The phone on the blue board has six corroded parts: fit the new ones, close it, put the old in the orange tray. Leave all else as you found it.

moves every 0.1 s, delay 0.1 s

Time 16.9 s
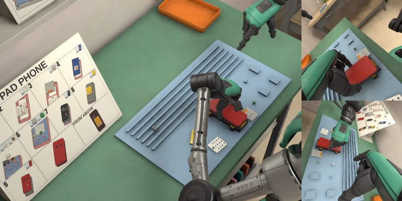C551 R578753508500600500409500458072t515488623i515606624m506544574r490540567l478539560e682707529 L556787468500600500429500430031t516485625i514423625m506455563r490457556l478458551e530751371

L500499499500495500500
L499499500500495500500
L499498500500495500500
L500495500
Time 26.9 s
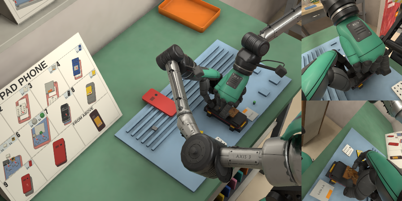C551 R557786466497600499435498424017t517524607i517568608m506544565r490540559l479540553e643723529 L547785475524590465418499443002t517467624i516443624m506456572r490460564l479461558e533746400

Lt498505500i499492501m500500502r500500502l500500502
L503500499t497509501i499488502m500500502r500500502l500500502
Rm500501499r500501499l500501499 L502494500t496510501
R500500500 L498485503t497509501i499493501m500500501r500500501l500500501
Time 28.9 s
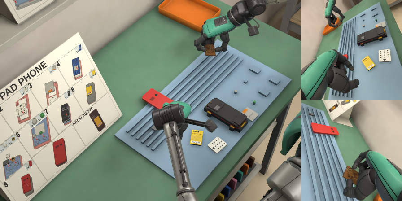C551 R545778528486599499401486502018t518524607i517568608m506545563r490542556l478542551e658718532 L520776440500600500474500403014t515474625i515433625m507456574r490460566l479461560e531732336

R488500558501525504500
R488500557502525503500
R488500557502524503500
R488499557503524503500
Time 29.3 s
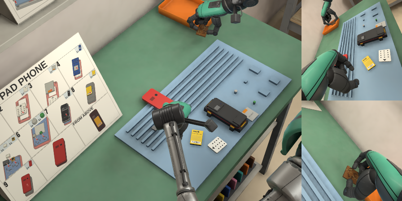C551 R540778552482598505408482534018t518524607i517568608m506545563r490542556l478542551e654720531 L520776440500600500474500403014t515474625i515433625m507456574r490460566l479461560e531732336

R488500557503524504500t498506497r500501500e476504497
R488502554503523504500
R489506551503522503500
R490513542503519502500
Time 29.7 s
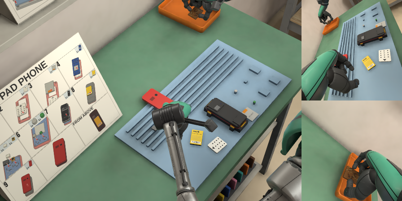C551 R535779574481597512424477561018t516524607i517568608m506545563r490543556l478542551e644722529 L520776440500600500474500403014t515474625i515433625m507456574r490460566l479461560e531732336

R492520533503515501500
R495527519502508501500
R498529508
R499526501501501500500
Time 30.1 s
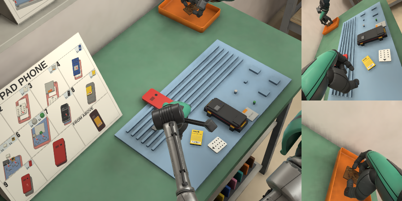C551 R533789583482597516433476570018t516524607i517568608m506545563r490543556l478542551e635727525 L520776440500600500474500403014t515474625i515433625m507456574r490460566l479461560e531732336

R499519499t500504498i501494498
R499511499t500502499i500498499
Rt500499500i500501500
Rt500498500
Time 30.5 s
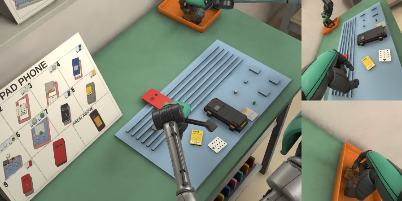C551 R533794583482597517434475571018t516524607i517569608m506545563r490543556l478542551e633730524 L520776440500600500474500403014t515474625i515433625m507456574r490460566l479461560e531732336

Rt500497500i500502500
Rt500497500i500504500m500499503r500499502l500499502
Rm500499506r500497504l500499503
Rr500498506l501498506
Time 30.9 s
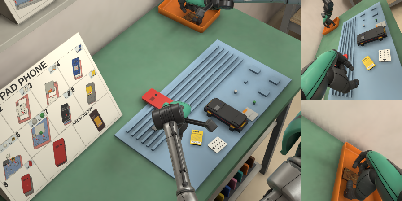C551 R533794583482597517434475571023t516521607i517572608m506544566r490541558l478541552e633730524 L520776440500600500474500403014t515474625i515433625m507456574r490460566l479461560e531732336

Rm500500506r500499504l500499504
Ri500500499m500500506l500500503
Rr500500502l500500502
Rt501501500r500500502
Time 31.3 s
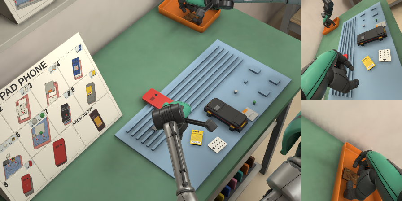C551 R533794583482597517434475571023t516520607i517573607m506544573r490540562l478540557e633730524 L520776440500600500474500403014t515474625i515433625m507456574r490460566l479461560e531732336

Rm500500501r500500502
Rr500500502l501500501
R500497499r500500502 L503500502500501500500t500505500i500495500
R500491499 L507500505500503500500t500511500i500489500
R500484500l500499501 L514500510500505500500t500515500i500484500
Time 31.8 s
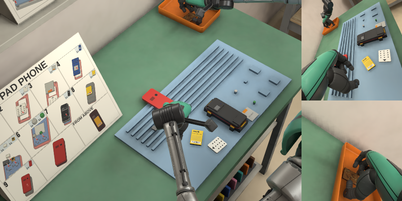C551 R533793583482597517434475571022t517521607i517573607m506544574r490540565l479540559e633729524 L521776441500600500473500404021t515478625i515429626m507456574r490460566l479461560e531733337

R500480500e506488505 L522500516500507500500t500516500i500484500
R503475497500498500500 L529500522501509500500
R506470491499496500500 L535499527501512500500
R513471480498490499500 L540500529500513500500
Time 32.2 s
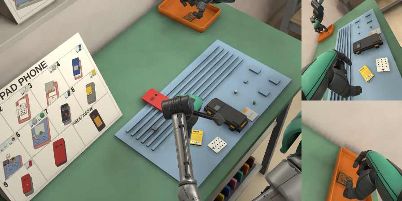C551 R534783582481597517432475569022t517521607i517573607m506544574r490540566l478539559e638724527 L531776449500600500461500408044t515493625i515413626m507456574r490460566l479461560e529739346

R521479465497483497500 L542500531500514501500
R528488454497477496500 L542501531500514500500
R530495449497475495500e545487507 L540501530501514500500
R530498448497474495500e540487504 L536504527501512500500
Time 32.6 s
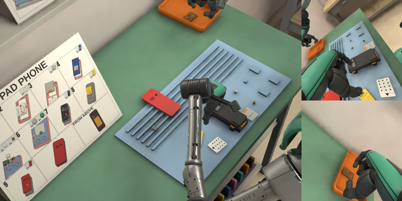C551 R544777566482598510415479549022t517521607i517573607m506544574r490540566l478539559e655720531 L548777461500600500444500417045t515494625i515413626m507456574r490460566l479461560e529747362

R529498448497474495500 L529508522500510500500
R529498447497474495500 L520511514500507500500
R530498447497475495500 L509512506
R530498447498475495500 L503510501
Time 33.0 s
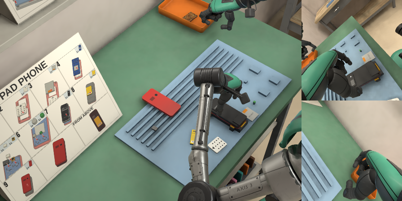C551 R556776545486599503403486517022t517521607i517573607m506544574r490540566l478539559e669716531 L556781468499600500436499424045t515494625i515413626m507456574r490460566l479461560e530751371

R529497448499474495500 L500505499
R529497448499474495500
R529498448499474495500
R527498451500476495500e513494497 L500500500
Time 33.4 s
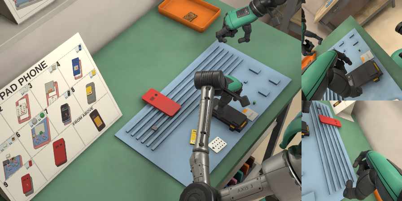C551 R568775525492600500402492484022t517521607i517573607m506544574r490540566l478539559e678714530 L556782468499600500436500423045t515494625i515413626m507456574r490460566l479461560e531751370

R524498457500479496500
R519498466500483496500
R514499476500488497500
R507499486500493498500
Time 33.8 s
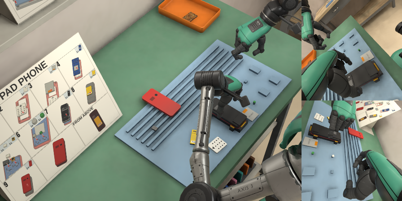C551 R576775511497600501408497461022t517521607i517573607m506544574r490540566l478539559e681713529 L556782468499600500436500423045t515494625i515413626m507456574r490460566l479461560e531751370

R503500494
hold
hold
L500504500
L500509500
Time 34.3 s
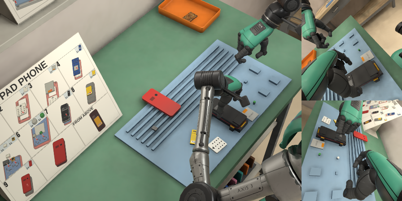C551 R577775509498600500409498458022t517521607i517573607m506544574r490540566l478539559e681713529 L556782468499600500436500423045t515494625i515413626m507456574r490460566l479461560e531751370

L500513500
L500512500
L500511500
L500509500
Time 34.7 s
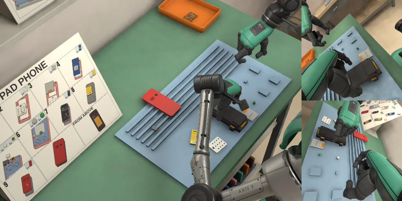C551 R576775509498600500409498458022t517521607i517573607m506544574r490540566l478539559e681713529 L556787468499600500436500423045t515494625i515413626m507456574r490460566l479461560e532753369

hold
hold
hold
Lt500497500i500504500
hold
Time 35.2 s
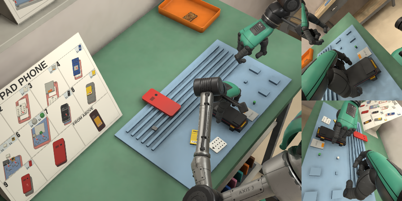C551 R576775509498600500409498458022t517521607i517573607m506544574r490540566l478539559e681713529 L556789468499600500436500423044t515494625i515414626m507456574r490460566l479461560e532753369

Lt500497500i500504500
Lt500497500i500505500
Li500505500
Lt500497500i500505500
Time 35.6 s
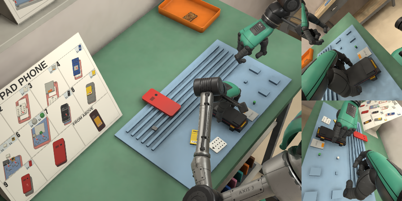C551 R576775509498600500409498458022t517521607i517573607m506544574r490540566l478539559e681713529 L556789468499600500436500423037t515490625i515420626m507456574r490460566l479461560e532753369

Lt500497500i500505500
Lt500497500i500505500
Lt500496500i499500500
Lt500496500i500499500
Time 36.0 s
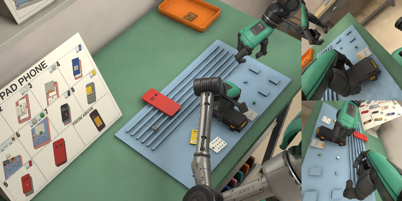C551 R577775509498600500409498458022t517521607i517573607m506544574r490540566l478539559e681713529 L556789468499600500436500423033t515487625i515422626m507456574r490460566l479461560e532753369

Lt500498499i500504499
Lt501492499i502512498m500500498r500500498l500500498
L500500500t501486498i502519497m500500497r500500497
Lt501484498i502519497m500500497l501500497
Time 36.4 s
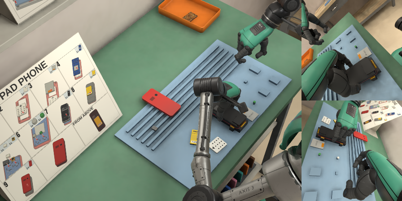C551 R577775509498600500409498458022t517521607i517573607m506544574r490540566l478539559e681713529 L556789468499600500436500423031t515486624i515424625m507456572r490460564l479461558e532753369

L500500499500499500500t501483498i502519497m500500497r500500497
L500500499500497500500m500500497r500500497l501499498
L499500499500496500500m500500497l500500498
L500500500500495500500m500500497r500500497l500500498
L500500500500495500500
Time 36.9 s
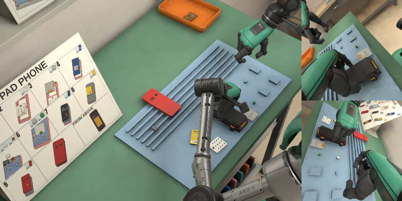C551 R577775509498600500409498458022t517521607i517573607m506544574r490540566l478539559e681713529 L556789468499600500439500421030t514485624i516424626m507456568r491460561l479460555e532753368

L500500500500495500500t503483497i501519496m500500497r499500497l500499498
L499500499500495500500
L499500499500495500500m500500497r500499498l500499498
L499500500500495500500
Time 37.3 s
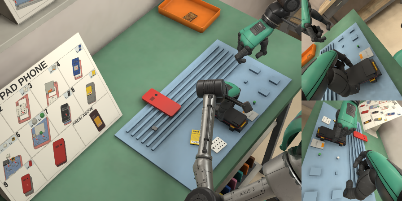C551 R577775509498600500409498458022t517521607i517573607m506544574r490540566l478539559e681713529 L556789468499600500444500417030t513485624i516424626m507456565r490460558l478459553e533754367

L500500500500495500500
L499500500500495500500t505483498m500499499r499499499l500499499
L499500499500495500500
L499500499500496500500
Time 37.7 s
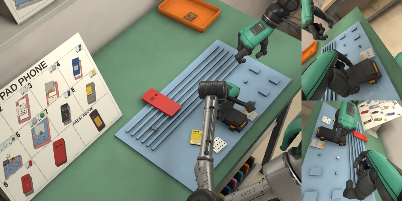C551 R577775509498600500409498458022t517521607i517573607m506544574r490540566l478539559e681713529 L556789468500600500449500414031t512485624i516424626m507455563r490459557l478459552e533754366

Lt507483498i501518496r500498499
hold
hold
L499500500500502500500t508483497
L499500500500504500500
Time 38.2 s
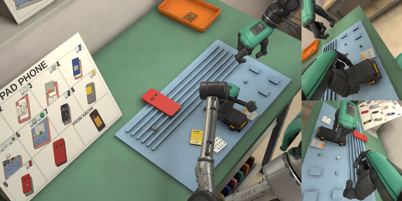C551 R577775509498600500409498458022t517521607i517573607m506544574r490540566l478539559e681713529 L556789468500600500451500413031t512485624i516424625m507455563r490457556l478458551e533754366

L499500499500505500500t509483497i500518496
L500500499500505500500
L500499499500505500500
L500499500500505500500
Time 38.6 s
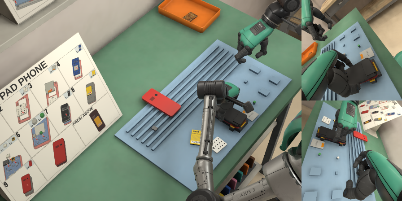C551 R577775509498600500409498458022t517521607i517573607m506544574r490540566l478539559e681713529 L556789468500600500444500417031t515485624i515424625m507455563r490457556l478458551e533754367

L500499500500506500500
L500499499500506500500
L500496499t504483498
L500493499500501500500
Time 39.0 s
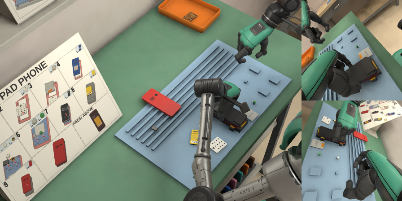C551 R576775509498600500409498458022t517521607i517573607m506544574r490540566l478539559e681713529 L556789468500600500437500422031t517485624i514424625m507455563r490457556l478458551e532753369

L500490500t501483498
L500489500
L500492500
L500496500
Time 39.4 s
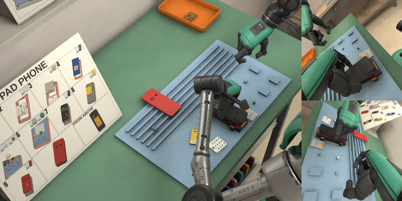C551 R576775509498600500409498458022t517521607i517573607m506544574r490540566l478539559e681713529 L556785468500600500437500422031t518485624i514424625m507455563r490457556l478458551e531752369

hold
Lt499483497i503518497
hold
L500496500
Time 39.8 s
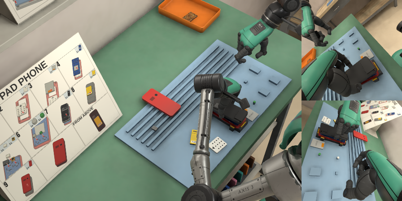C551 R576775509498600500409498458022t517521607i517573607m506544574r490540566l478539559e681713529 L556784468500600500437500422031t517486624i514424625m507455563r490457556l478458551e531752369

L500489500
R499500497500499500500t500502499i500499500 L495485506500501500500
R496500492500497500500t500504499i500496499m500500498r500500499l501500499 L485486515
R492502484500495500500t500501500i500499500m500500501r500500501l501500500 L475490526499502501500
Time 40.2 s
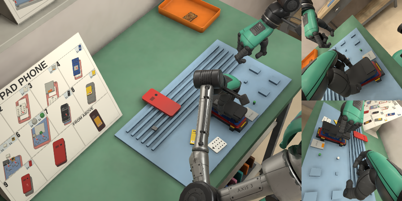C551 R576775508498600500410498457020t517523606i517571607m506544574r490540566l479539559e680713529 L554780470500600500437500423031t516486624i514424625m507455563r490457556l478458551e530751373

R487503476500492500500m500500501 L467494534499503501500
R484504467500490500500m500500501r500500501 L463498538500503501500t499482497
R480504461500488500500e467506506 L462500539500503500500
R478505456500487500500e461506505 L462501540501503500500
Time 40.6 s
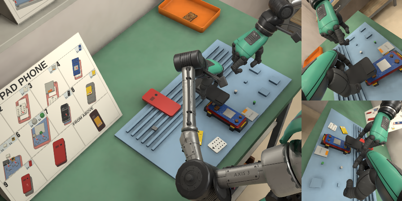C551 R570777496498600500416498446020t517523607i517571607m506544574r490540566l479539559e670716531 L540778484500600499434499425031t515486624i514424625m507455563r490457556l478458551e529747388

R477505454500486501500e458506503 L462502540501503501500
R477506454500486501500 L465508536501503501500
R477507456500486500500 L472516528
R480509460499488500500 L482522518500501501500
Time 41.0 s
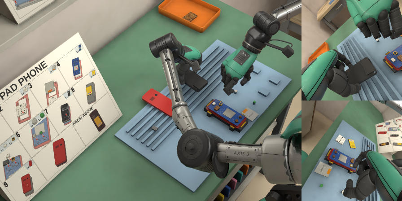C551 R561779477498600500428499430020t517523607i517571607m506544574r490540566l479539559e653719531 L526782499500600499430500428031t514486624i514424625m507455563r490457556l478458551e531741405

R483510466499490501500 L492524508
R489512477500493501500 L498521502
R495513489 L500516499
R499510498 L500509500501500501500t500491499i501509499
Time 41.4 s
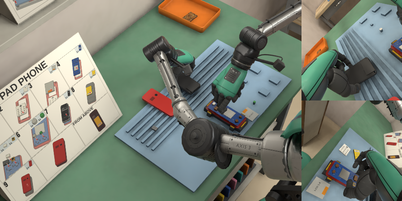C551 R556784467498600500436498423020t517523607i517571607m506544574r490540566l479539559e643723529 L524790501500600499430499428031t515486624i514424625m507455563r490457556l478458551e534742408

R501506500 Lt499500500i500501500
L501501500t500501500i500499500
Lt500501500i500498500
Lt500502500i500498500
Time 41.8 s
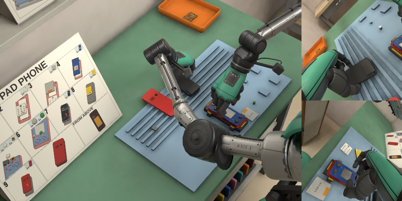C551 R556786467497600499436498423020t517523607i517571607m506544574r490540566l479539559e643724528 L524791501499600500430499428034t514487624i514422625m507455563r490457556l478458551e534742408

Lt500503500i500498500
Lt501509500i501490500m500501504r500502504l501502502
Lt501511500i501488500m500500506r500501503l500501503
Lt502510500i502488500m500500506r500502507l501502506
L500500500t501506500i502492499m500500506
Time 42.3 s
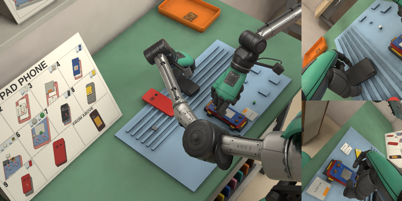C551 R556786467497600499436498423020t517523607i517571607m506544574r490540566l479539559e643724529 L524791501499600500430499428047t515496624i514413626m507455568r490458559l478460554e534742408

Lt501501500i502496500m500501506r500501506l501501505
Lt500490500i501507500m500501503r500500503l500500502
Lt500482500i501515500m500500498r500500499l500500499
Lt501479500i502520500m500500497r500500497
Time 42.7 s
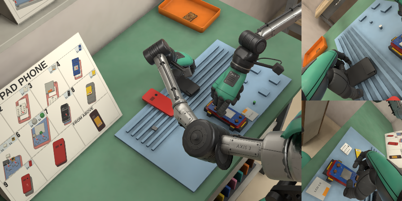C551 R556786467497600499436498423020t517523607i517571607m506544574r490540566l479539559e643724529 L524791501499600500430499428046t515495624i515412625m507456573r490459565l479461559e534742408

Li501513499m500500497l501500497
L501500499t501494500i501504500m500500498r500500498
R500504500 L501495500t500499500i501500500m500500499r500500499l501500500
R500509500 L501489500t500507500i500492501m500500503r500500502l500500502
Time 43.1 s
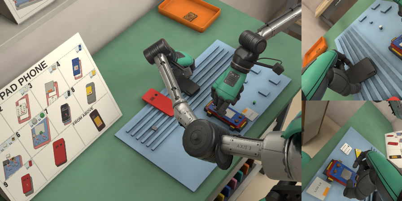C551 R556786467497600499436498423020t517523607i517571607m506544574r490540566l479539559e643724528 L524791501499600500430499428031t515485625i515422625m507456570r490460562l479461556e534742408

R500511500500501500500 L501482500t500513500i500487500m500500505l500500503
R500510500 L500478498t500513499i500488499
R500506499 L499474492500498500500t500508499i500493499r500500502l500500502e489493489
L498471483500496500500r500500502
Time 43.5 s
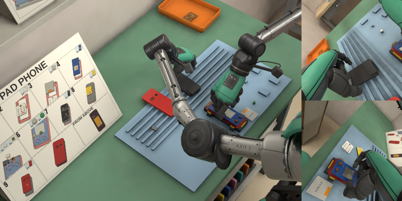C551 R556790468498600499435498424020t517523607i517571607m506544574r490540566l479539559e643726528 L524784500499600500430499428050t515497625i515409625m507456574r490460564l479461559e531740406

L497477467500492500500
L496486452500489499500
L496495443500487499500
L496498441500486499500
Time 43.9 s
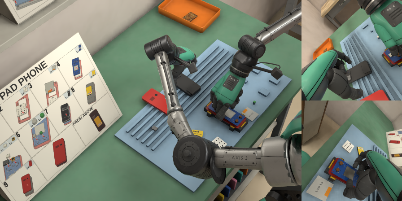C551 R556790467497600499435498424020t517523607i517571607m506544574r490540566l479539559e643726528 L523775486498600500439499420052t515499624i515408625m507456574r490460566l479461560e526743386

L496500442499486499500
L495501442499486499500
L495501442499486499500
L496501443500486499500
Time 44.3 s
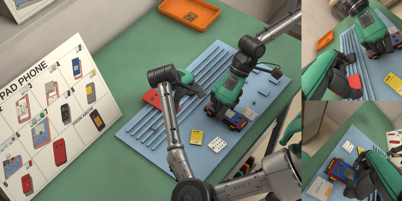C551 R556790467497600499435498424020t517523607i517571607m506544574r490540566l479539559e643726528 L521775463498600500456499410052t515499624i515408625m507456574r490460566l479461560e527743359

L496500449500488499500
L497500457500490499500
L497500469499493499500
R500500501 L498501479499495500500
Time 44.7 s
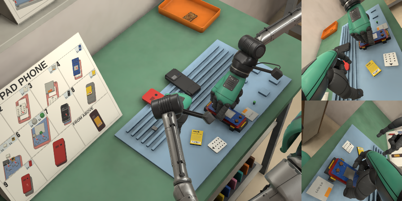C551 R556790467497600499435498424020t517523607i517571607m506544574r490540566l479539559e643726528 L520775444499600501471500404052t515499624i515408625m507456574r490460566l479461560e530735339

L499501490
hold
hold
Rt500503500i500498501
Rt500505500i500495501
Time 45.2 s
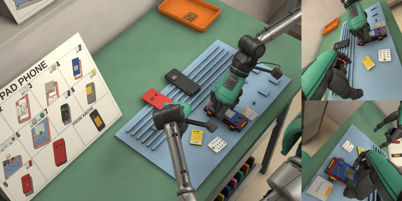C551 R556790467497600499435498424020t517523607i517571607m506544574r490540566l479539559e643726528 L520776440499600500474500404052t515499624i515408625m507456574r490460566l479461560e531732336

Ri500495500
Ri501495500
Ri501495500
Rt500499500i500499500
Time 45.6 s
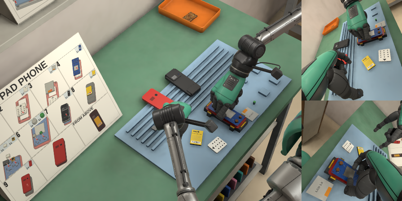C551 R556790467497600499435498424013t517527607i517566608m506543574r490540566l479539559e643726528 L520776440499600500474500404052t515499624i515408625m507456574r490460566l479461560e531732336

Rt500500499i500498499m500500499r500500499
Rt500503498i500496497m500500497r500500497l500500498
hold
R500496500t500505499i501494498m500500497r500500497l501500497
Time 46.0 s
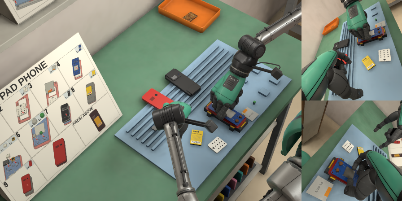C551 R556790467497600499435498424013t517527606i517565608m506544572r490540565l479539558e643726528 L520776440499600500474500404052t515499624i515408625m507456574r490460566l479461560e531732336

R500493500m500500497r500500497
R500489500t500504498m500500497r500500497l501501497
R500489500m500500497r500500497e499492502
R500492500
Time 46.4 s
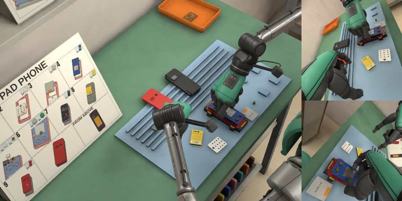C551 R556787467497600499435498424013t517527607i517565608m506544569r490540561l479539555e643724528 L520776440499600500474500404052t515499624i515408625m507456574r490460566l479461560e531732336

Rm500500497r500501497l500500498
hold
Rm500500497r500501497l500500498
hold
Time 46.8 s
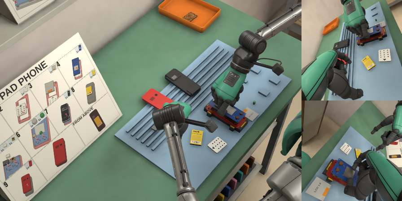C551 R556786467497600499435498424013t517527607i517565608m506544565r490541558l479540553e643723529 L520776440499600500474500404052t515499624i515408625m507456574r490460566l479461560e531733336

R500497501
R499492503m500501499r499501499l500501499
R497490511
R494492522
